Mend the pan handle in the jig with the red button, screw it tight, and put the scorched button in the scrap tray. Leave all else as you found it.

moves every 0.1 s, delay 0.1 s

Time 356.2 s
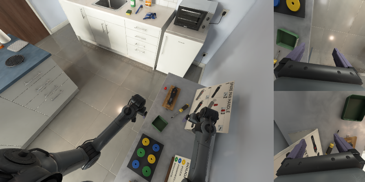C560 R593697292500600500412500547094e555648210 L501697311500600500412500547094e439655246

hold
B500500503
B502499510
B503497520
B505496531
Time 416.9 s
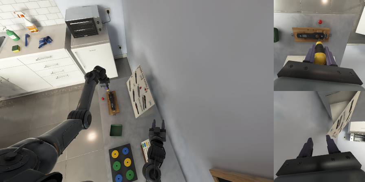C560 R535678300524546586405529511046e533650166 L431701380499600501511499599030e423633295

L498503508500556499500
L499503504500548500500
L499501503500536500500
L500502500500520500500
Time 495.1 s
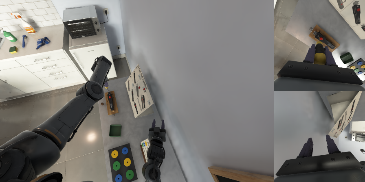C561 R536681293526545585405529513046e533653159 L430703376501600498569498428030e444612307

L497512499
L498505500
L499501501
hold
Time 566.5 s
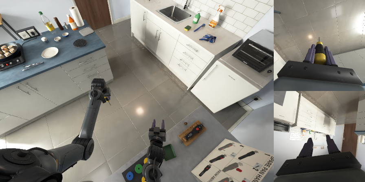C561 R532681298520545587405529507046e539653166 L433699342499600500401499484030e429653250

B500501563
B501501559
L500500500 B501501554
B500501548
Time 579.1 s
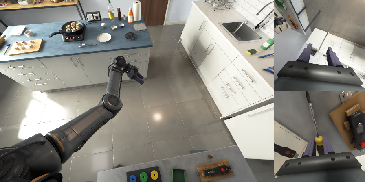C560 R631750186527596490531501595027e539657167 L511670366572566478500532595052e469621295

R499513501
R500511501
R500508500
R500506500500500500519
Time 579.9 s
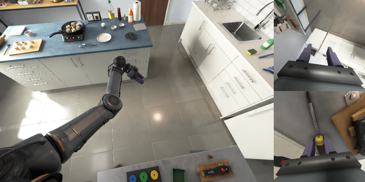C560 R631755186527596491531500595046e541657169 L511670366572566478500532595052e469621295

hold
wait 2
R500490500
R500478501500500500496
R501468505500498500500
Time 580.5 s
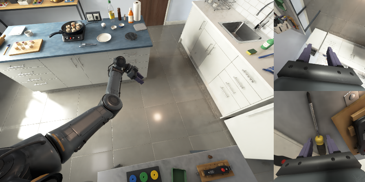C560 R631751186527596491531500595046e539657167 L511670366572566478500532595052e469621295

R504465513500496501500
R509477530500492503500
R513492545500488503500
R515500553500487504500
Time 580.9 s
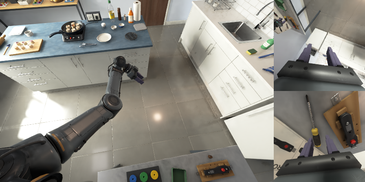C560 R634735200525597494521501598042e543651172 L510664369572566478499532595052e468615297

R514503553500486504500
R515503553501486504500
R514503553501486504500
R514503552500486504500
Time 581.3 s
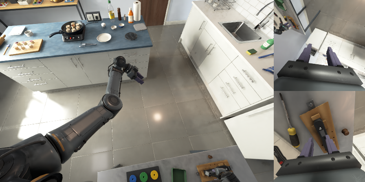C560 R640742222519598499499501600042e556656181 L511670366572566478500532595052e469621295

R513503549500487504500
R510502539501490503500
R507501526501493502500
R503501512
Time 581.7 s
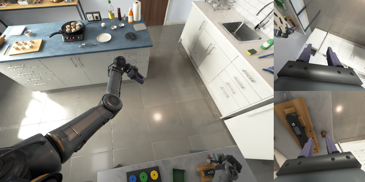C560 R645743239515599502483500599042e568651192 L511670366572566478500532595052e469621295

hold
hold
hold
hold
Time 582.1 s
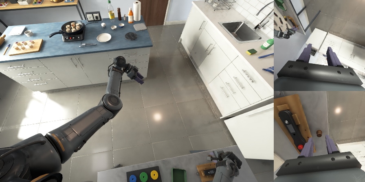C560 R645743240515599502482500598042e569651193 L511670366572566478500532595052e469621295

R500508501
R500515501
R501516501
R501515500
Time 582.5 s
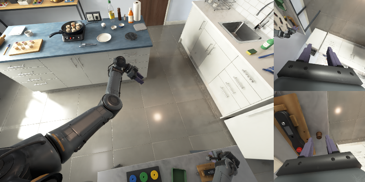C560 R646749240515599502482500598042e572649195 L511670366572566478500532595052e469621295

R500514500
R499512500
R500506500
hold
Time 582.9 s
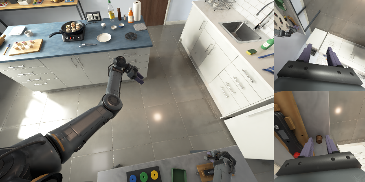C560 R645753240515599502482500598042e575647198 L511670366572566478500532595052e469621295

hold
R500500500500500500460
R500500500500500500460
R500500500500500500460
hold
R500500500500500500467
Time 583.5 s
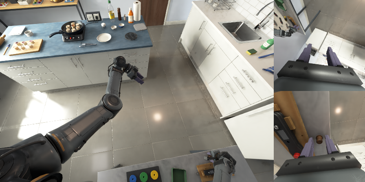C560 R645753240515599502482500598025e575647198 L511670366572566478500532595052e469621295

hold
hold
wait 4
R500491501
R500480500
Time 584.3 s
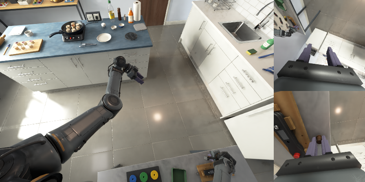C560 R645753240515599502482500598019e574648197 L511670366572566478500532595052e469621295

R497470498
R491464496
R475473489
R459488481
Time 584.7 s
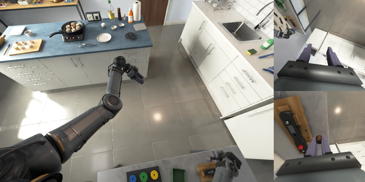C560 R643739239515599503482500598019e562654188 L511670366572566478500532595052e469621295

R449498477500500500500
R448501477
R449501477e458503464
R449501476
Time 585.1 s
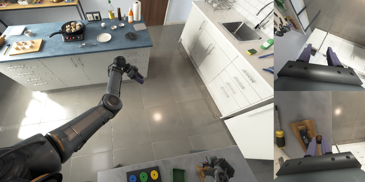C560 R619731232515599503481500598019e543652176 L510664369572566478499532595052e468615297

R449501476
R449501477
R449501477
R450501477
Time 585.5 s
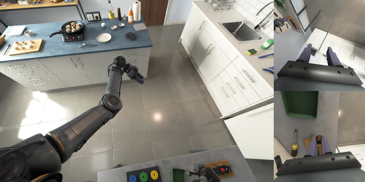C560 R596737218515599503482500598019e525654158 L511670366572566478500532595052e469621295

R450501478
R455503480
R471511486
R488516494
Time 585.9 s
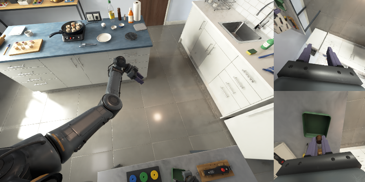C560 R579733214515599503481500598019e516642150 L510664369572566478499532595052e468615297

R497512500
hold
hold
hold
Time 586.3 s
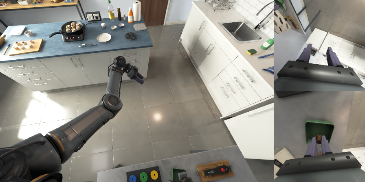C560 R577743209515599503482500598019e515649148 L511670366572566478500532595052e469621295

hold
R501508500
R501516500
R500518500
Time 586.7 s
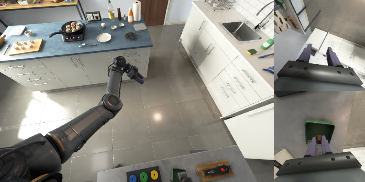C560 R577747209515599503482500598019e515649149 L511670366572566478500532595052e469621295

R499516499
R500512499
R500508500500500500517
R500505500
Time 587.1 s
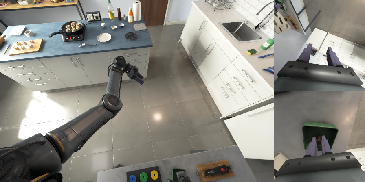C560 R577752209515599503482500598019e516650151 L511670366572566478500532595052e469621295

R499502500
hold
hold
hold
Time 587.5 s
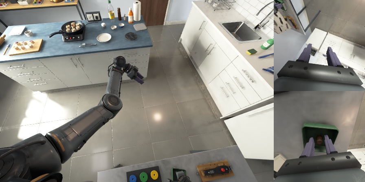C560 R577752209515599503482500598036e516651152 L511670366572566478500532595052e469621295

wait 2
R500491500
R500481500
R500470500
R501461500
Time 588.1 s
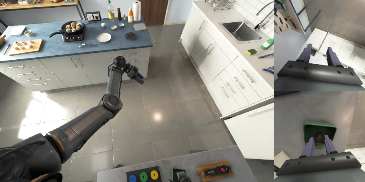C560 R577742209515599503482500598036e515649148 L511670366572566478500532595052e469621295

R500458500
R500460500
R500468500
R500478500
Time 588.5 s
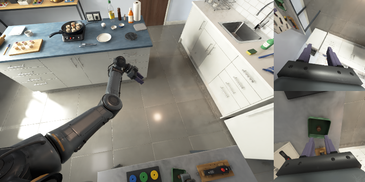C560 R577727209515599503482500598036e515646141 L511670366572566478500532595052e469621295

R500489500
hold
hold
hold
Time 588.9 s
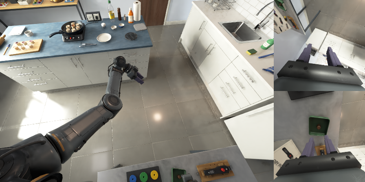C560 R577725209515599503482500598036e516646140 L511670366572566478500532595052e469621295

hold
hold
hold
hold
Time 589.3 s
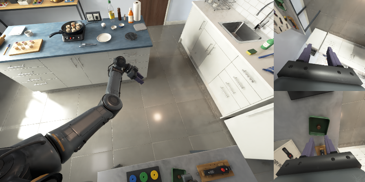C560 R577725209515599503482500598036e516646140 L511670366572566478500532595052e469621295

hold
hold
hold
hold
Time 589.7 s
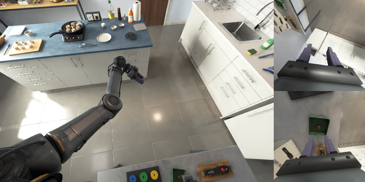C560 R577725209515599503482500598036e516646140 L511670366572566478500532595052e469621295

done
